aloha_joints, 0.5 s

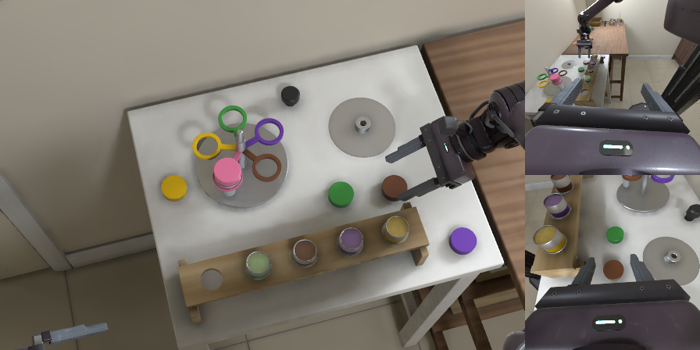R joints 49 71 -76 55 -56 54 -173, 463 -461 60, 28 72 -64, 93 -36 0, 64. L joints 63 69 -68 107 -55 55 -151, 402 121 287, -27 -91 -32, -94 32 -12, 110. Torso joints 791. Base. Camera 150 45 1323, 33 -22 -92, -57 -82 0
[1.096, 1.202, -1.178, 1.873, -0.964, 0.960, -2.639, 1.00, 0.864, 1.238, -1.329, 0.958, -0.986, 0.939, -3.012, 0.58, 0.791, 0.000, 0.000, 0.000]

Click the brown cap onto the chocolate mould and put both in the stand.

[1.097, 1.202, -1.178, 1.872, -0.965, 0.961, -2.639, 1.00, 0.891, 1.234, -1.381, 0.955, -0.959, 0.953, -2.997, 0.58, 0.791, 0.000, 0.000, 0.000]
